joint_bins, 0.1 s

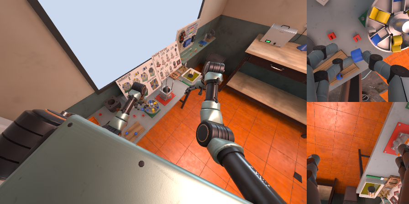R joints 46 -20 60 -14 -101 -78, 637 -63 291, 9 2 -100, 2 100 2, 126, tips 0 -75 146, 12 74 147, -12 74 147. L joints 9 8 92 8 -101 120, 465 288 138, -1 0 -100, 49 -87 0, 26, tips 0 16 146, 12 -41 146, -12 -14 146. Torso joints 904. Base. Camera 119 30 854, 51 23 -83, 41 -91 0

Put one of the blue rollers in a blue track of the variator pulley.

128 128 128 128 128 128 255 128 128 128 128 128 128 128 128 128 145 123 108 122 130 117 46 128 128 128 128 128 128 128 128 128 128 128 128 128
